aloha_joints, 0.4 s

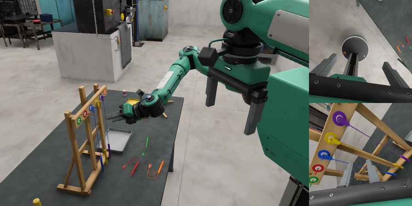R joints 59 90 -78 125 9 -69 -33, 539 -575 353, 72 -56 -40, -64 -33 -69, 28. L joints 130 14 -87 95 -50 98 -95, 424 -36 653, 0 0 -100, 0 -100 0, 110. Torso joints 787. Camera 752 264 914, -39 -78 -50, -89 45 1
[2.265, 0.248, -1.522, 1.661, -0.875, 1.709, -1.660, 1.00, 1.029, 1.577, -1.359, 2.181, 0.156, -1.212, -0.567, 0.26, 0.787]

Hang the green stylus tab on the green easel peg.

[2.265, 0.248, -1.522, 1.660, -0.876, 1.709, -1.660, 1.00, 0.996, 1.624, -1.372, 2.161, 0.311, -1.115, -0.103, 0.26, 0.787]
